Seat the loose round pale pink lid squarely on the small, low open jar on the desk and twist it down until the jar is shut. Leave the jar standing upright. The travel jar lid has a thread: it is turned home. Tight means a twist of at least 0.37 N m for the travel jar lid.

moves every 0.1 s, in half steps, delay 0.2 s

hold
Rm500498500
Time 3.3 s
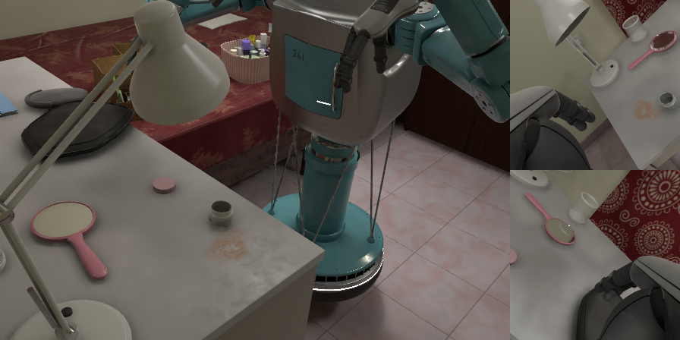C533 R451607515500600500430500429096t515488623i521606624m504606625e440602585 L549580449500600500570500571096t515512623i521394624m504394625e615584452

Ri498500500m500481499
Ri496500500m500456485
Ri495500500m501444462
Ri496500500m502457456 L500500500
Rm502480467
hold
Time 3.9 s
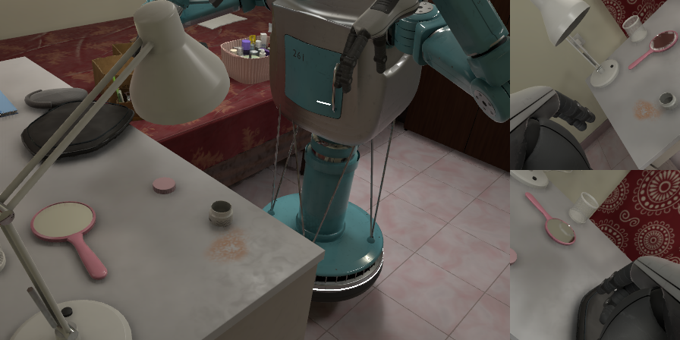C533 R451607515500600500430500429074t515488623i516605624m505549593e440602585 L549580449500600500570500571096t515512623i521394624m504394625e615584452

Rm501498493
Ri500497501m500500495 Lm500501500
R508506493494502496500t500506501i500490501e499504504 Lt500494501i500506501m500506500
R519516482485504488500t500511501e498508511 Lt500489501i500511501m500512500
R528528473479504482500t500508501i500493500e499512520 Lt500492501i500509501m500512500
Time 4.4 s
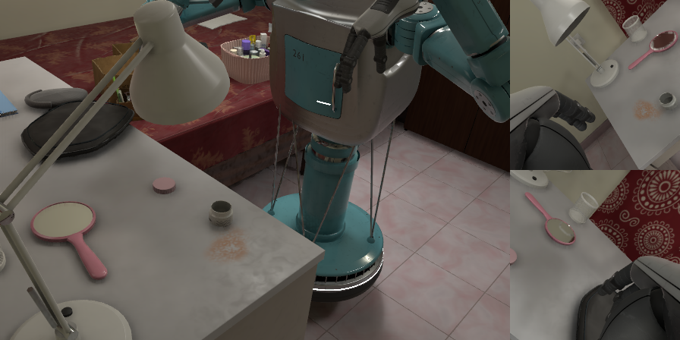C533 R452608515501600498430500429069t515489623i516602625m506544575e440602585 L549580449500600500570500571096t515511623i521396625m504395625e615584453

R537534466474506480500t500506500e500520519 Lt500494500i500505500m500505500
R540536464473506478500t500504501i500495501e507534514 L484510504500496500500t500499500i500501500e496496499
R542538462473506478500t500502500i499500500 L460526508500492500500t500488501i500507501m500503500e488492496
R542538462471506479500 L436540510500490500500t500497500i500502500m500502500e476488494
R542538462471506479500 L422548513500488500500t500490501i500505501m500503500e461486491
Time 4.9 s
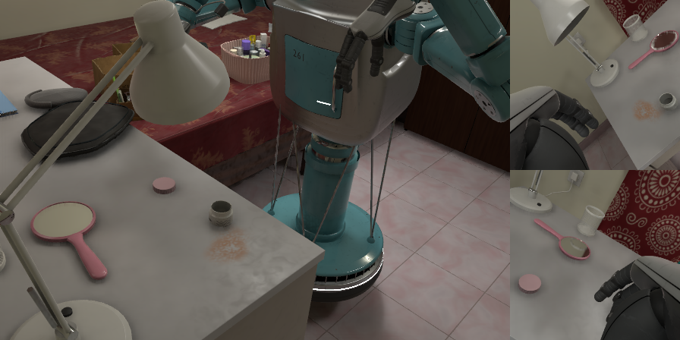C533 R462616505518595476426497433054t515500625i516592626m506544574e442609589 L545582450500600500568500573079t515500625i521406626m504405625e614583452

R540538462471506479500i500501500 L414552516500486500500t501481499i500512500m500507500e452482490
R540540462473508478500 L412552517501484502500t500503499i500499499m500501500e448478491
R542540462473508478500 L412552515499484503500i500496499m500499500e438480493
R543540461471506479500 L412552515499486503500e424494495
R542540462471506479500 L410552515500486500500e421496499
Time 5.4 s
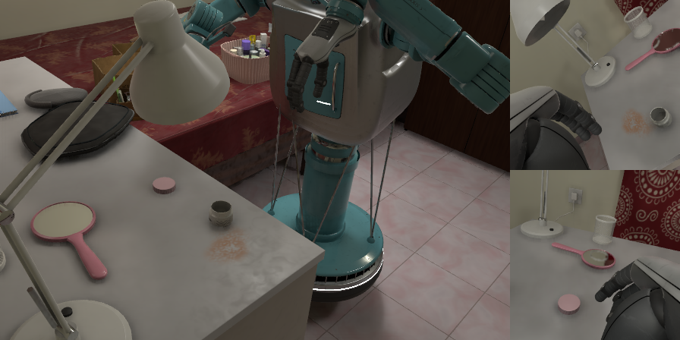C533 R472625495532583454421496438055t515499624i515595625m506544574e448621590 L526594453501600500559499581062t516489625i521414626m504411625e604579450

R542540462471506479500 L411550517500486500500t500502500e417498504
R542540464471506479500 L412550517499486503500e414506510
R543542461471508479500 L412554515499486503500
R540540462473508478500 L412554515500486500500
R538536465475506479500 L414552516500486500500
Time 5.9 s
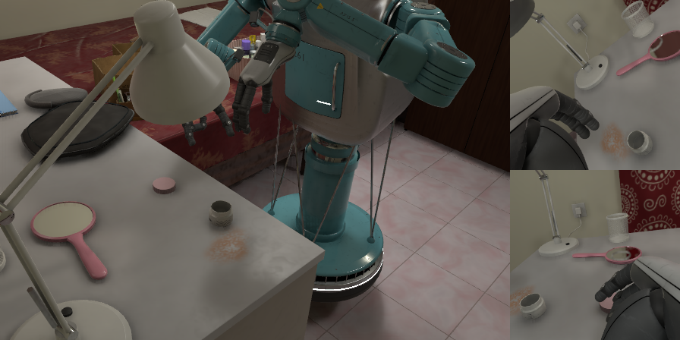C533 R485636483544558431417497445055t515499624i515595625m506544574e464639593 L500609457500600500547500588076t515499624i521408625m504408625e577579452

R532530471477506483500 L414554516499486503500
R524524477477506483500 L414556516499486503500
R514516486483504487500 L416558515501486502500
L416560515501484502500
L424562512498486501500e430520553
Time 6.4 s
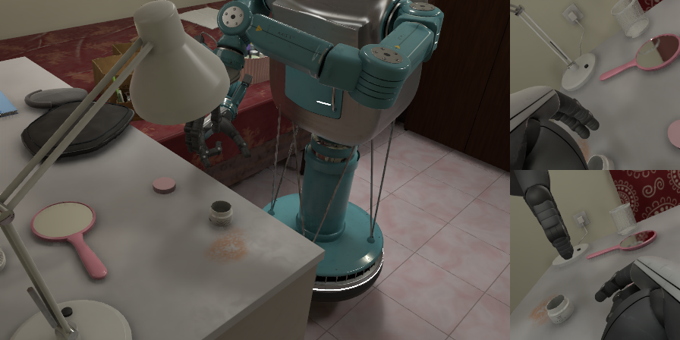C533 R493642475548535420414500449055t515499624i515595625m506544574e480649595 L477624462501600500535499594075t515499624i521408625m504408625e555585461

L432560512498488501500e439518554
L446554511499488503500e450520550
R500502500 L460546508501488502500e460518542
L476528504501492502500
L490514501
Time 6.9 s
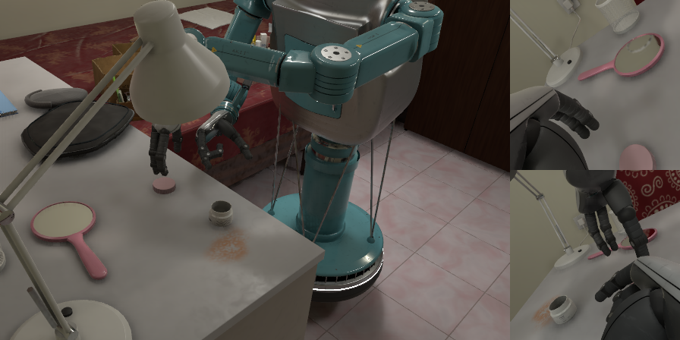C533 R493642475548535419414500449055t515499624i515595625m506544574e480649595 L461638465500600500523500597075t515499624i521408625m504408625e539590475

hold
hold
R500500500 L500502500t500498500m500501500
L500518500t500494500i500505500m500505500
L500536500t500494500
L500546500t500494500m500505500
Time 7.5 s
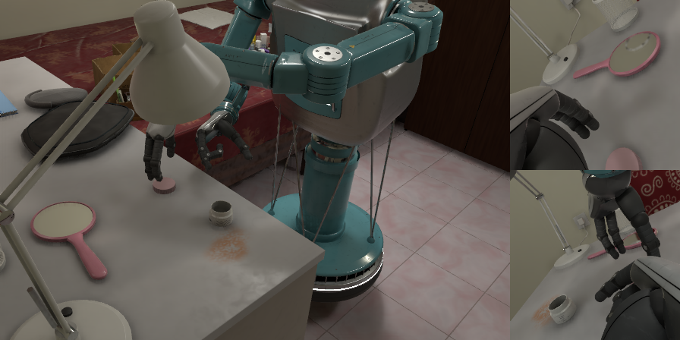C533 R493642475548535419414500449055t515499624i515595625m506544574e480649595 L460640465500600500522500598075t515498624i521408625m504408625e538592476

L500544500t500499500i500501500m500501500
L500532500t500490500i500506500m500503500
L500520500t500499500i500502500
Lt500492500i500504500m500503500
L500502500t500503500i500499500m500501500
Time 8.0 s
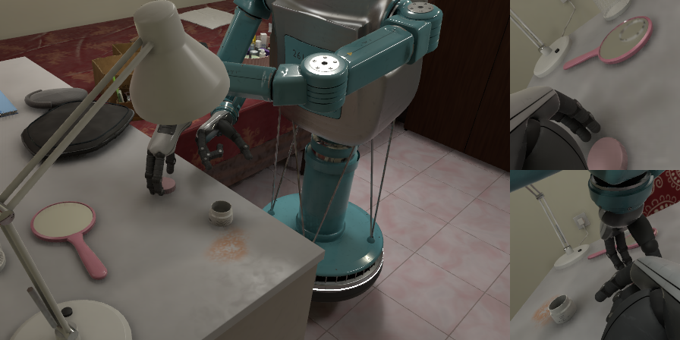C533 R493642475548535419414500449055t515499624i515595625m506544574e480649595 L460651465500600500522500598059t515489624i521415625m504414625e538597478

hold
Li500499500
Lt500497500i500503500m500503500
L500500500t500490500i500509500m500508500
Lt500488500i500512500m500512500
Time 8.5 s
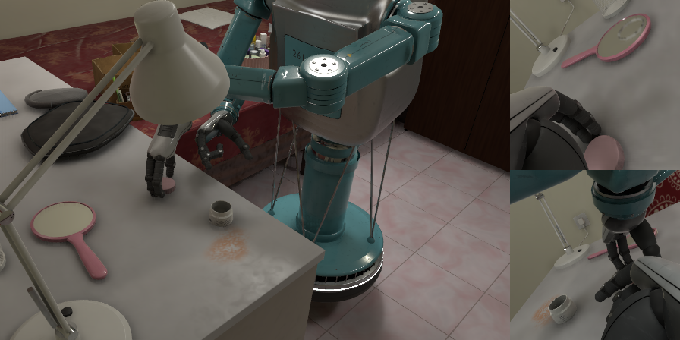C533 R493642475548535419414500449055t515499624i515595625m506544574e480649595 L460651465500600500522500598059t515490624i521416625m504416625e538597478

Lt500494500i500508500m500508500
Lt500492499i500505499m500503499
Lt501479495i500511497m500505498
Lt503466490i499519495m500509497
Lt503466489i499520495m500511497
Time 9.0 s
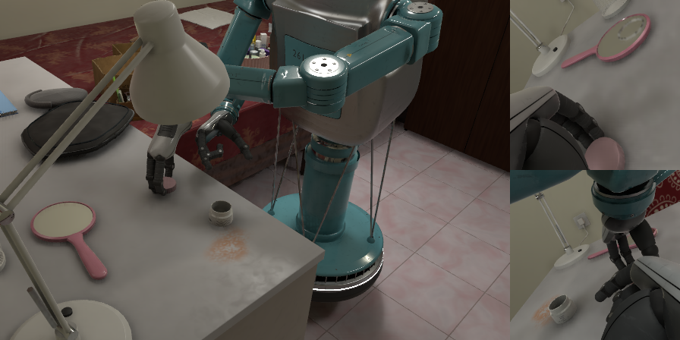C533 R493642475548535419414500449055t515499624i515595625m506544574e480649595 L460651465500600500522500598041t515481624i521426625m504424625e538597478

L502498499500498500500t503465488i499523494m500514496
L505482496500488500500m501515496
L513462489500476500500
L530450477500466500500
L548452462500464500500t503467488i499521494m501513496
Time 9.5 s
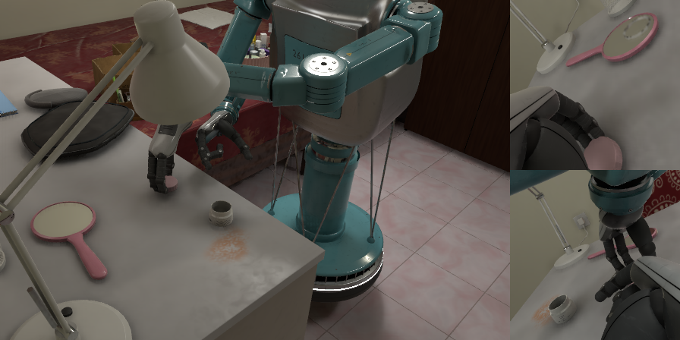C533 R493642475548535419414500449055t515499624i515595625m506544574e480649595 L461647464500600500513500599038t515479624i522427625m504425625e537595478

L559462451500462500500t503468490i499520495e525480468
R499502496 L566474447499462498500t502470491i499519496m500512497e530484466
R491506476 L568486446499462498500t502471491i499518496
R482508451e491486458 L567494444500464500500t502472492i498517496
R473510431e488476443 L564504447502466499500t502474493i499516496m501511497e534492471
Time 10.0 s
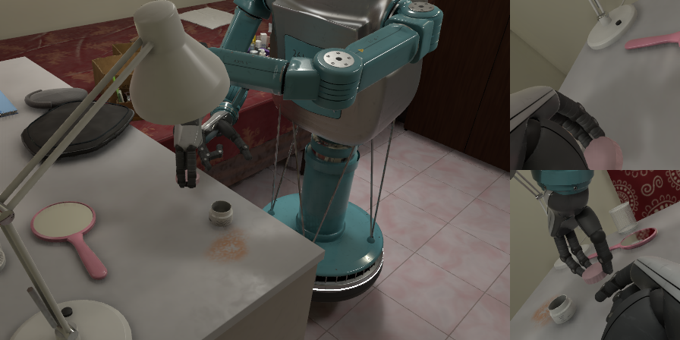C533 R492643473548535419414500449055t515499624i515595625m506544574e480648593 L476638451500600500479500598038t515479624i522427625m504424625e544592470

R468514422e492472435 L560508453501468497500t502475493i499515496e530488477
R474516422e502472434 L548506462499468498500t502476493m501510497e518494485
R486518426e511476436 L535508473499472498500i499514497e508498493
R498516441e517480447 L518506485500482500500t502474492i499516496m500511497e503496497
R506514457e520486461 L505502496500494500500t502470491i499519495m500512497
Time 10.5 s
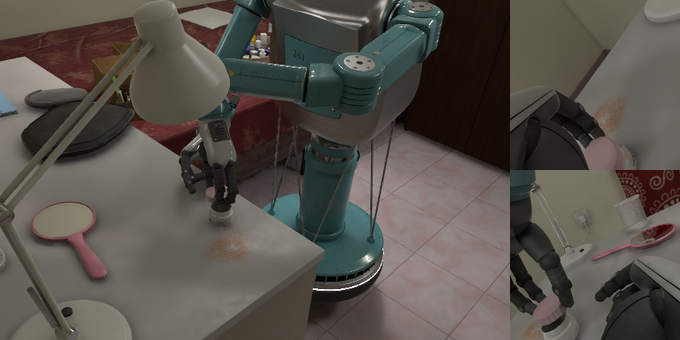C533 R486647454548534419414500449055t515499624i515595625m506544574e479642577 L490640440500600500452500587039t516479624i522427625m504425625e551590464

R507508478e514492480 Lt502468490i499520495m500513497
R504502492
L500500500
Lt503469490i499519495m501512496
R501502497t500503500i500496500 Lt503471491i499517495
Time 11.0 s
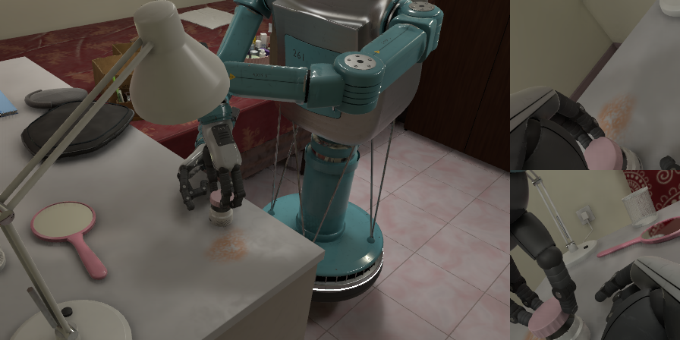C533 R486648448548535419414500449055t515499624i515595625m506544574e482640571 L491640439500600500449500586038t515479624i522427625m504425625e551590464

R510508481t500509500i500491500e508494482 Lt502472492i498517496m501511497
R518514468t500512500i500487500e514484467 Li498516496
R522514467t500512500i500487500e514482467
R517510475t500511500i500488500e510482473
R510506486t500511500i500488500e505490483
Rt500509500i500495500e500496494
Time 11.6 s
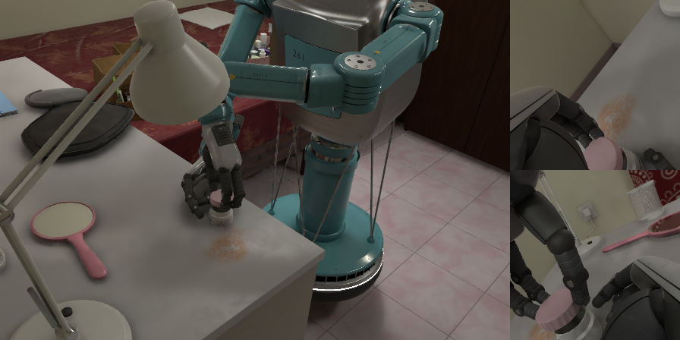C533 R490651442548535419414500449036t515512624i515580625m506544574e485636565 L491640439500600500449500586038t515479624i521427625m504425625e551590464

Rt500507500i500495500
Rt500505499i501491498m500500499
Rt501518496i503477494m500500497
R500502500t503530490i505466487
Rt503533490i505467488m500500497
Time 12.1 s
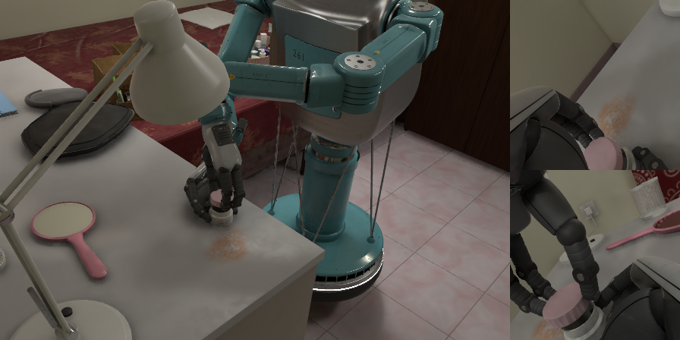C533 R491651441548535419414500449024t515519625i515572625m506544574e485636564 L491640439500600500449500586038t515479624i521427625m504425625e551590464

Rt503535488i504465487m500500497
Rm500500497
Rt503532490i506468489m500500497 L500508500
Rt502526492i502472490m500500497 L498514501
Rt502521495i501477493m500500497 L498518501
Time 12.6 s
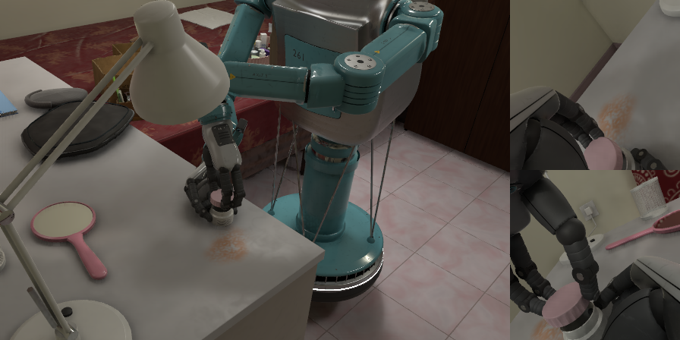C533 R491651441548535419414500449022t516521624i518571626m506544569e485636564 L491640439500600500449500586038t515479624i521427625m504425625e551590464

Rt501516497i503482496m500500497 L500516500
Rt501511498i502487497m500500497 L499514498
Rt500508499i501490498 L499514498500502500500
Rt500508499i501491498m500501498 L500510500500516500500
Rt500512498i501488497 L501504502500534500500
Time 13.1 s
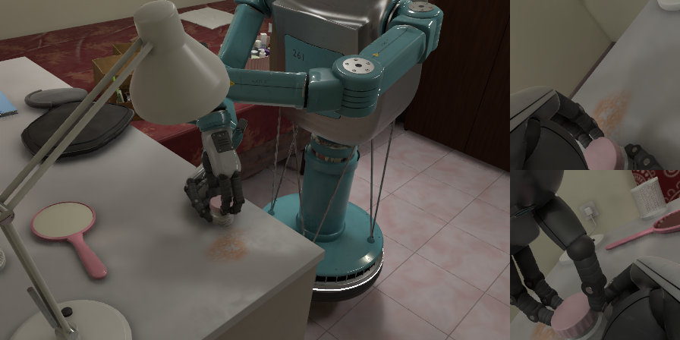C533 R491651441548535419414500449023t516519624i515571625m506544564e485636564 L491644439500600500449500586038t515479624i521427625m504425625e551592465

Rt501519496i502482495 L499504503500560500500
Rt501522495i502479494 L499504503500582500500
Rt501524494i503477493 L501502502500592500500e581488458
L501502502500596500500
L501502504502596499500
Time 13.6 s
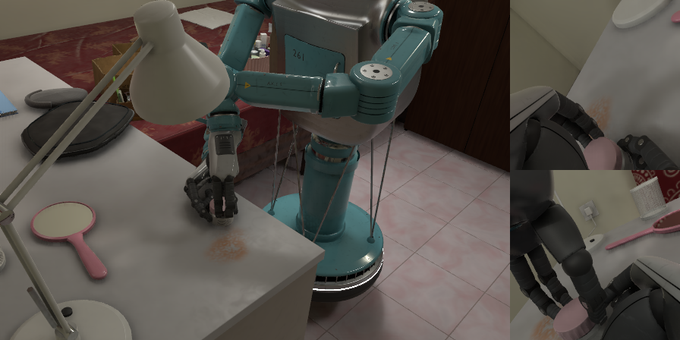C533 R491651441548535419414500449024t516519624i515570625m506545563e485636564 L491645440500600500496500600038t516479624i520427625m504425625e565591457

Ri503478494 L503502503502596499500e579490476
Rt501522495 L503502501503596501500
L503502501501596502500
L503502501503592501500
Rt501521495i503479494 L504502501502588499500
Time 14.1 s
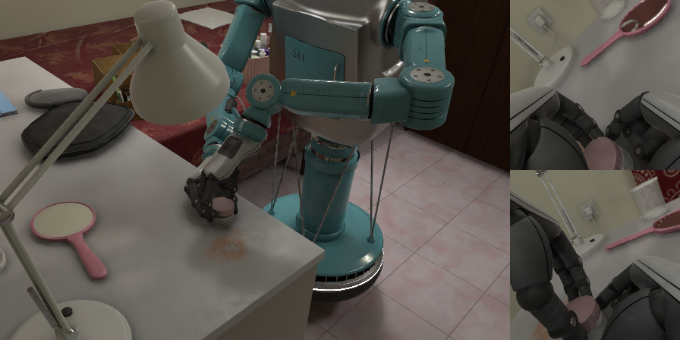C533 R491651441548535419414500449023t516519624i515571625m506545563e485636564 L491645441501600500574500567038t516479624i520427625m504425625e584589451

Rt501520495 L504502499500584500500e508494499
Ri502480494 L504502499500582500500t500472492i500516496
Rt501521495i502479494 L501500497500582500500
Rt500522495i502478494 L501500497500586500500
L502500499501576502500
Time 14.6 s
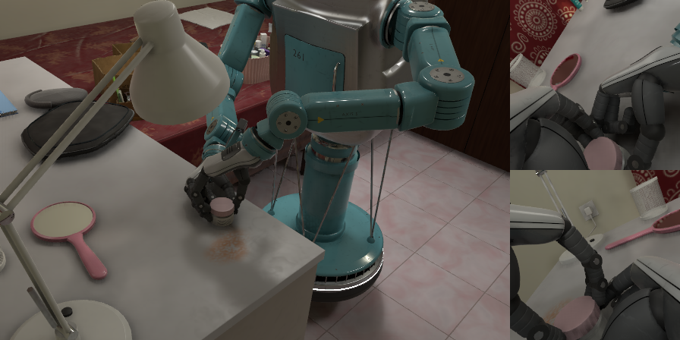C533 R491651441548535419414500449023t516519624i515571625m506545563e485636564 L492645441501600500600499495038t516479624i521427625m504425625e585590451

L500500500501544502500
Rt500520495i503479494 L500500500502516499500
hold
Rt500518496i503481495
Rt501526493i504474491 Lt500483496i500510498m501506498
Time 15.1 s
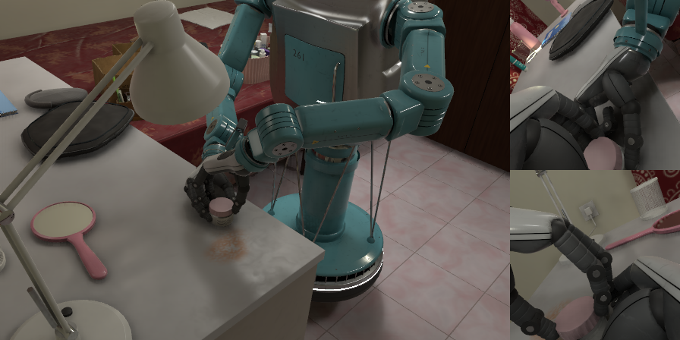C533 R491651441548535419414500449023t516520624i515571625m506545563e485636564 L492645441500600500589501454038t516479624i521427625m504425625e578593453

Rt502534489i505466487 L498500501498504501500t500497500i500502500m500501500
Rt502535488i505465486 L498500501500506500500t500501500i500499500m500499500
Rt502536488i505464486 L500500500t500501500i500498500m500498500
Lt500501500i500498500m500497500
Lt500501500i500497500m500497500
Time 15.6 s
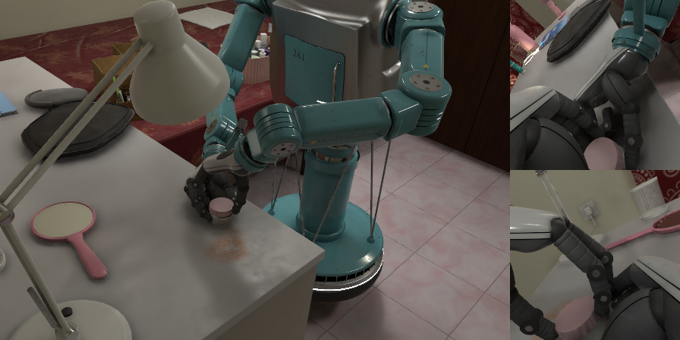C533 R491651441548535419414500449023t516520624i514570625m506545563e485636564 L492645441500600500588501452042t516482625i521426625m504424625e577593453

L499498498500494500500t499508500i500493500m500492500
L496494495500480500500m500491500
L495492493498462501500t499505500i500496500m500491500
L498494494499440498500m500493500e541478490
L499500498499426498500t500499500m500495500
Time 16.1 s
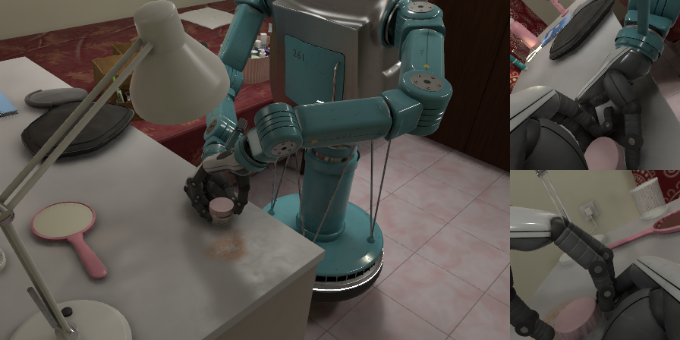C533 R491651441548534419414500449023t516520624i514570625m506545563e485636564 L492644440500600500592500461055t515489625i521419625m504418625e580592452

L500500500500420500500
L499500503501420502500m499500500
L501500502501418502500m500504500
L500500500500412500500m500506500
L497500499500406500500
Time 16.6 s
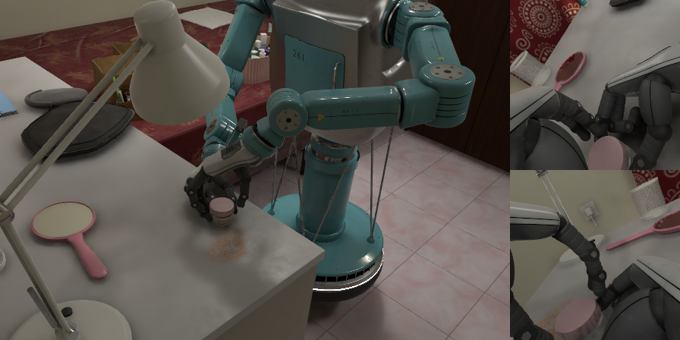C533 R491651441548534419414500449023t516520624i514570625m506545563e485636564 L492644440500600500596500527058t515488625i521419625m504412625e587587450

L497500499501400502500
L499500498500396500500
L499500498500394500500
L498502501499394498500e409508530
L500502500499394498500
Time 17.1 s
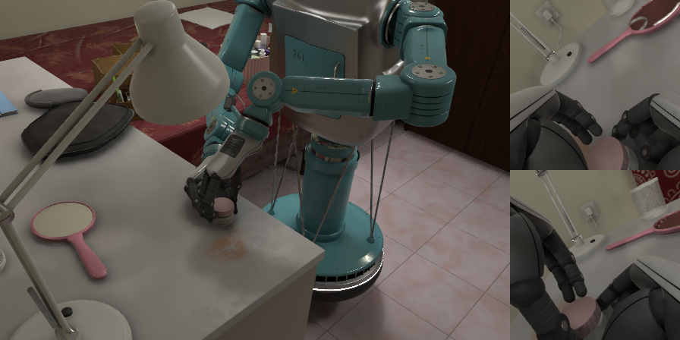C533 R491651441548534419414499449023t515520624i514570625m506545563e485636564 L492644440500600501540500592055t514488624i521419625m504418625e573589453

L500500500499398498500
L499506503499420498500
L499510504499446498500
L499508504501472497500
L501504502
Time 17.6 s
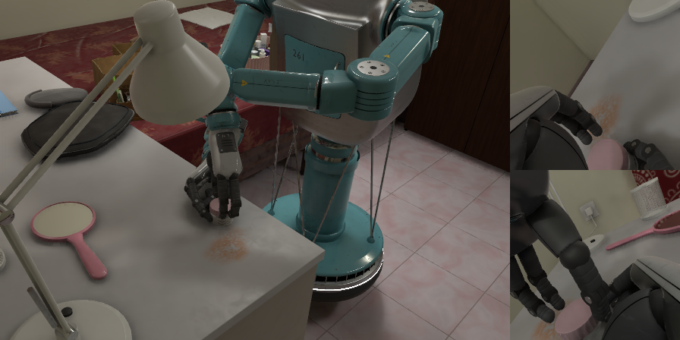C533 R491651441548534419414500449023t515520624i514570625m506545563e485636564 L491644440499600500463500593055t515488625i521419625m504418625e555592461

L500502500500498500500
hold
hold
hold
hold
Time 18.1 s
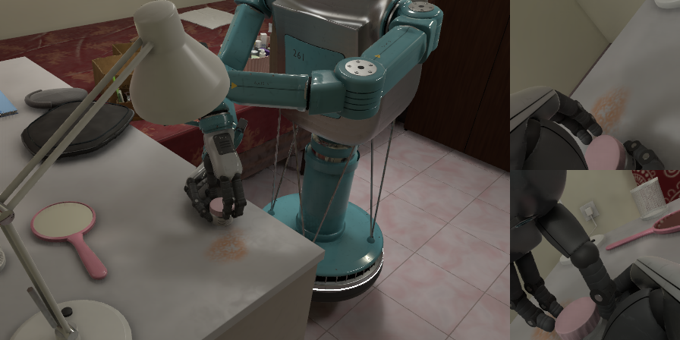C533 R491651441548534419414500449023t515520624i514570625m506545563e485636564 L491645440500600500451500587055t515488625i521419625m504418625e552592464

hold
L499502498
Lt501501500
hold
Rt502536487i507464485
hold
Lt500496500i500505500m500505500
L500502500500496500500t500490500i500511500m500510500
L500502500500494500500t500488500i500512500m500512500
Lt500489500i500508500m500512500
L499500503500506500500t500496499i499503499m500500499e503492497
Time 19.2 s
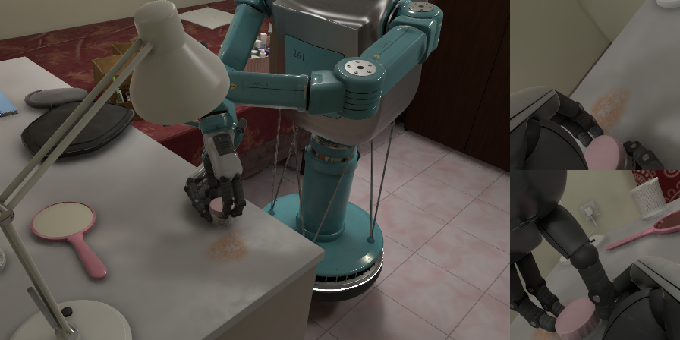C533 R491651441548534419414500449023t515520624i514570625m506545563e485636564 L492645440500600500449500586042t515482625i522425626m504425625e552593464

L499502503500522500500t501482496i499512497m500504498
L498504501500544500500t503469490i499521494m500509496
L500504500500568500500t503466489i499525493m500512496
L500502500500586500500t503465488i499526492m501514496
L502500499500592500500t502469491i499524494m501513497e579486461
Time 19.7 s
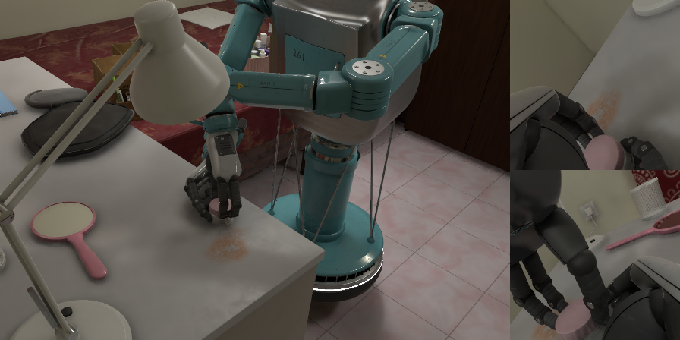C533 R491651441548534419414500449023t515520624i514570625m506545563e485636564 L491646440500600500477500597039t516479624i521426625m503425625e559592460

L502500499500592500500t502466488i499526492m501514496
L502500499502590499500t502465488
L502500499502590499500i499525493m501513496e572490481
L502500499501592502500
L502502499501592502500
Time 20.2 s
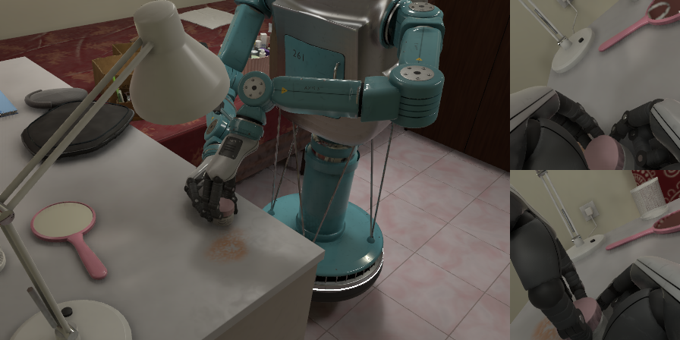C533 R491651441548534419414500449023t515520624i514570625m506545563e485636564 L492646440501600500550500586038t516480624i521426625m503426625e575589453

L502502499502592499500e538490495
L500502500502590499500t499468489i498524493e516484496
L499500498500584500500t500469490m501512496
L501500497501576502500t499472492i499521495m501511497
L499502498501562502500t498468490i500524494m501511497
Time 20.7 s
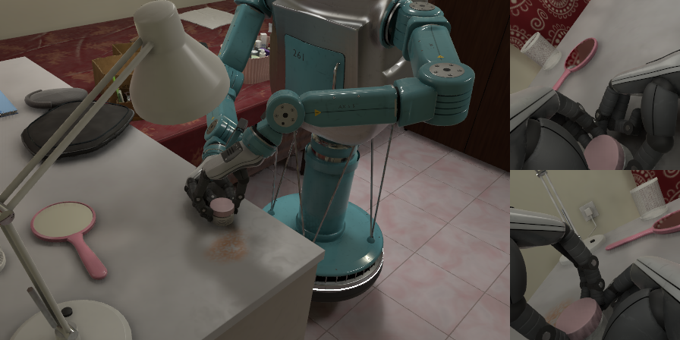C533 R491651441547534419414500449023t515520624i514570625m506545563e485636564 L492646440501600500599499515039t518480624i520426625m504427625e586586450

L500502500500550500500t496465487i500526492m501512496
L499502503498540501500
L501502502500532500500t494465488
L501500502500520500500t493465488m501510497
hold
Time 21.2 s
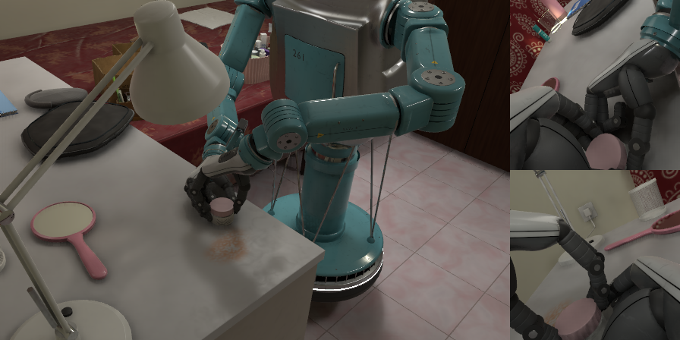C533 R491651441547535419413499450023t516519624i514569625m506545563e485636564 L492646440500600500597500476038t521480624i520426625m503428625e583590451

Rt499538487i506466486 Lt491465488
hold
Rt499529492i505474491 Lt497474493i501520495m501508498
Rt499510498i500491498 L501500502500502500500t497491498i501507499m501503499
Rt500499500i498500500 L501502502500498500500t500501500i500499500m500499500
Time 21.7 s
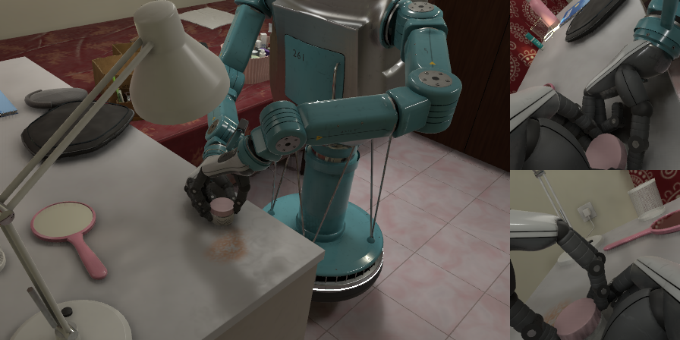C533 R491651441546535418413500451024t517518625i516569625m506545563e486636564 L492646440500600500596500472038t522480624i520426625m503429625e582591451

Ri498502500 Lt498501500i500498500m500498500
Rt500499500i500502500 Lt498501500i500498500m500497500
Rt500499500i500502500 Lt499501500i500498500m500497500
R497498503t500496499i500505500m500500502 L501496497t498505500i500495500m500494500
R487490517t499492499i500513500m500499506e474500516 L504478499t495511500i500490500m500489500
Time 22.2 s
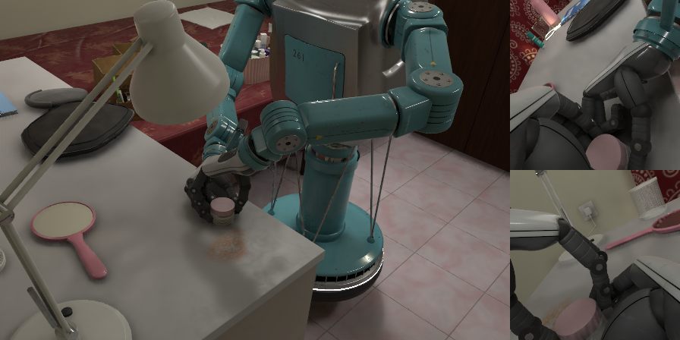C533 R491652441547535419414500449028t517515625i514571625m506545563e485636564 L492646440500600500596500473044t522483624i520423626m503426625e582591451

R479484535t499489499i501517500e452502532 L511458500t495511500i501489500m501488500
R470478551t499492500m500500506e441504549 L534442501t495507500i501494500
R466476559m500500506e444506556 L558438501
R466476559m500500505e449504554 L572452500
R470478553e456500550 L573472502t499500500
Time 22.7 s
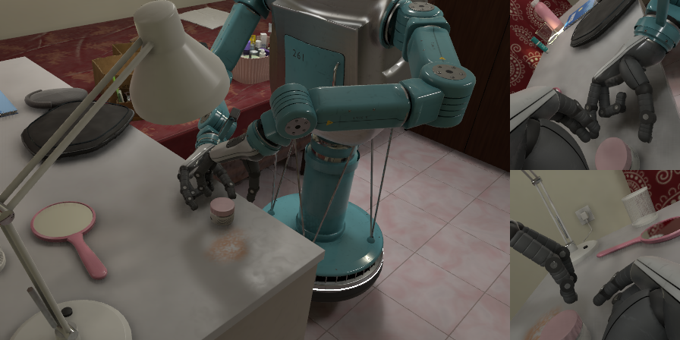C533 R485647451547535419414500449047t516504624i515589625m506544571e474637574 L499635440500600500596500473066t516494624i521413626m504413625e590586450

R475482543e465498540 L562488501
R481486530m500500501e481502530 L547496500
R489494517 L528500501
hold
hold
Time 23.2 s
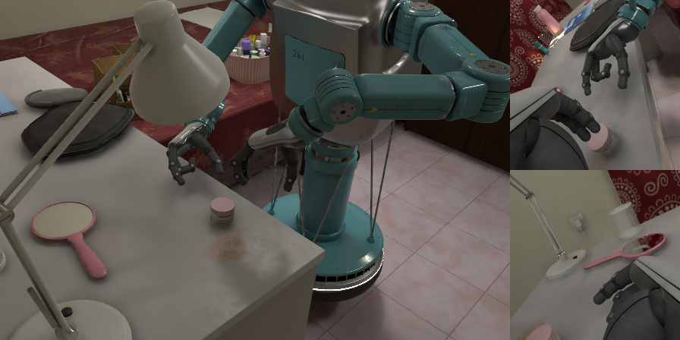C533 R479643461548535419414500449048t516504624i515589625m506544574e467637583 L513631440500600500596500473066t515494624i521413626m504413625e603584450

hold
hold
hold
hold
hold
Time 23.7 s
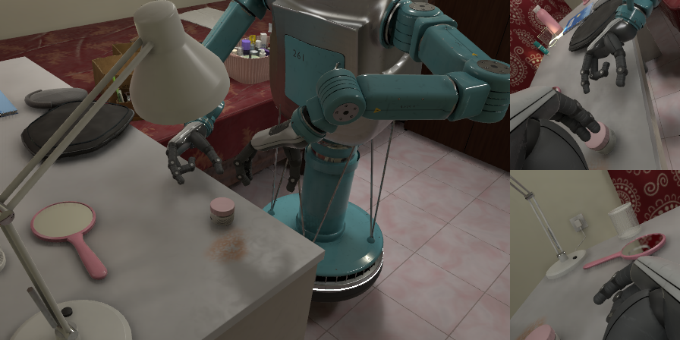C533 R479643461548535419414500449048t516504624i515589625m506544574e467637583 L513631440500600500596500473066t515494624i521413626m504413625e604584450

hold
hold
hold
hold
hold
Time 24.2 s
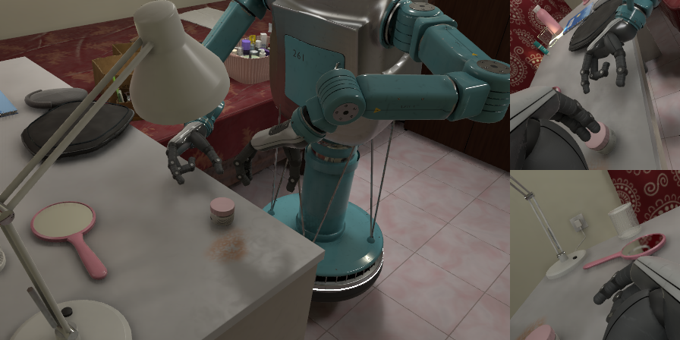C533 R479643461548535419414500449048t516504624i515589625m506544574e467637583 L513631440500600500596500473066t515494624i521413626m504413625e604584450

done
